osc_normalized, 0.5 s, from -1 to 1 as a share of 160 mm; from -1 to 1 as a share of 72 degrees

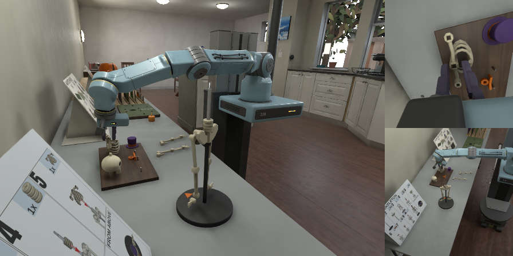R 123 -722 80, -28 -6 -96, 1 100 -7, 22. Camera 931 -744 363, -86 40 -31, 41 91 2

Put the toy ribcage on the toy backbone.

[0.001, 0.004, -0.016, 0.000, 0.000, 0.000, 1.00]
